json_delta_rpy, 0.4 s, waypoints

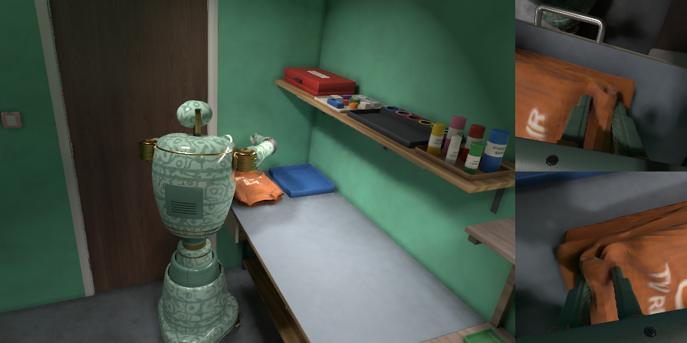R 607 -242 69, -17 -10 -98, -85 -49 20, 25. L 519 -69 68, -18 -9 -98, 85 48 -20, 26. Base. Camera -1637 -507 1107, 90 11 -42, 14 -99 5

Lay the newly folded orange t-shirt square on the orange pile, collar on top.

{"right": {"position": {"x": 6.7, "y": 3.4, "z": 1.4}, "rotation": {"roll": 1.0, "pitch": -1.7, "yaw": -0.1}, "grip": 0.38}, "left": {"position": {"x": 6.5, "y": 3.2, "z": 2.0}, "rotation": {"roll": 1.0, "pitch": -1.9, "yaw": -0.1}, "grip": 0.39}, "base": {"forward": 0.2, "left": 0.1, "turn_left": 0.0}}
